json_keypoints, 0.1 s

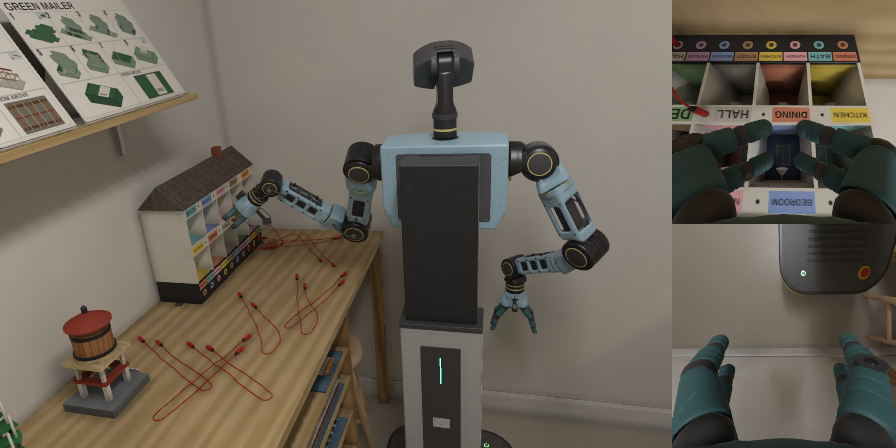R 265 -199 658, 0 0 -100, 0 100 0, 112, tips 19 -66 131, 19 66 131, -19 66 131, -19 -66 131. L 115 710 1064, 1 77 -64, -100 2 0, 20, tips 19 18 109, 19 -18 109, -19 -18 109, -19 18 109. Base. Camera -1376 -122 1681, 89 28 -36, 27 -96 -8
{"right": {"points": [265.0, -199.2, 778.2, 264.8, -265.3, 658.3, 264.8, -133.6, 658.1], "thumb": [18.6, -65.9, 131.1], "index": [18.6, 65.7, 131.2], "middle": [-18.6, 65.7, 131.2], "ring": [-18.6, -65.7, 131.2]}, "left": {"points": [113.1, 617.8, 1141.3, 95.1, 710.2, 1064.4, 134.7, 709.5, 1064.5], "thumb": [18.5, 17.9, 109.1], "index": [18.6, -17.9, 109.2], "middle": [-18.6, -18.0, 109.0], "ring": [-18.6, 18.0, 109.2]}, "base": [0.0, 0.0, 0.000]}

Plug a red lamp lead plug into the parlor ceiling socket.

{"right": {"points": [265.2, -199.3, 778.1, 264.9, -265.3, 658.3, 264.9, -133.6, 658.0]}, "left": {"points": [122.9, 608.7, 1167.3, 118.3, 702.8, 1089.9, 160.4, 695.1, 1089.9], "thumb": [18.5, 19.1, 109.1], "index": [18.6, -20.0, 109.1], "middle": [-18.6, -20.0, 108.9], "ring": [-18.6, 20.0, 109.1]}, "base": [0.2, 0.0, 0.000]}
